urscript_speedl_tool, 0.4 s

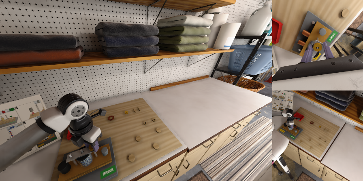R -190 406 214, 0 100 0, 92 0 -38, 36. Base. Camera 558, 0 51 86, 100 0 0

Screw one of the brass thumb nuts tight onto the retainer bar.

speedl(in_tool([-0.002, 0.001, 0.001, 0.00, 0.01, -1.98]), a=5)
rq_move(171)
set_base([0.000, 0.000, 0.000])
